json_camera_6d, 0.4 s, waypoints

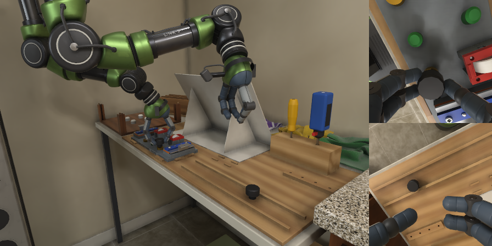R 126 -6 608, 5 96 27, -25 -25 93, 28, tips 0 -23 130, 12 22 131, -12 22 131. L -93 62 913, 5 96 28, 99 -8 12, 25, tips 0 24 145, 12 -19 146, -12 -19 146. Base. Camera 366, -5 -96 -28
{"right": {"position": [0.126, -0.006, 0.608], "rotation": [-0.966, 0.115, -0.232, -0.254, -0.253, 0.934], "gripper": 0.028, "thumb": [0.000, -0.023, 0.130], "index": [0.012, 0.022, 0.131], "middle": [-0.012, 0.022, 0.131]}, "left": {"position": [-0.093, 0.062, 0.913], "rotation": [-0.134, -0.273, 0.953, 0.990, -0.082, 0.115], "gripper": 0.025, "thumb": [0.000, 0.024, 0.145], "index": [0.012, -0.019, 0.146], "middle": [-0.012, -0.019, 0.146]}, "base": [0.000, 0.000, 0.000]}

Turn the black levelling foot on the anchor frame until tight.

{"right": {"position": [0.127, -0.006, 0.608], "rotation": [-0.965, 0.113, -0.238, -0.260, -0.255, 0.931], "gripper": 0.027, "thumb": [0.000, -0.023, 0.129], "index": [0.012, 0.022, 0.131], "middle": [-0.012, 0.022, 0.131]}, "left": {"position": [-0.092, 0.061, 0.914], "rotation": [-0.133, -0.272, 0.953, 0.990, -0.082, 0.115], "gripper": 0.035, "thumb": [0.000, 0.028, 0.145], "index": [0.012, -0.023, 0.146], "middle": [-0.012, -0.023, 0.146]}, "base": [0.000, 0.000, 0.000]}
